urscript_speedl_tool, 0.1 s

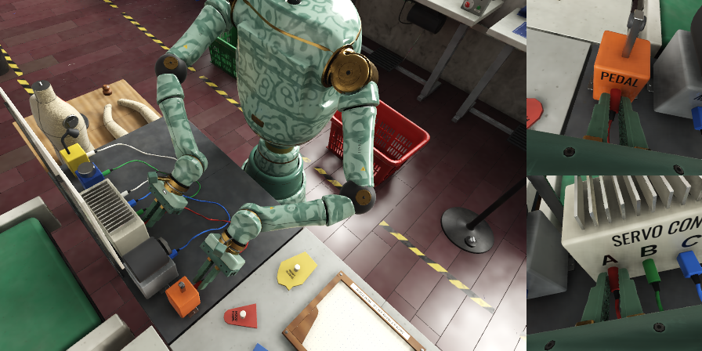R -255 869 487, -57 62 -53, -68 0 73, 13. L -84 869 313, -56 62 -55, -69 2 72, 13. Base. Camera 922, 7 79 61, 100 -9 0

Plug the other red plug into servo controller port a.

speedl(in_tool([-0.002, 0.006, -0.003, 0.00, 0.00, 0.00]), a=5) # right
rq_move(193) # right
speedl(in_tool([0.000, 0.000, 0.000, -0.02, 0.00, -0.03]), a=5) # left
rq_move(193) # left
set_base([0.000, 0.000, 0.00])
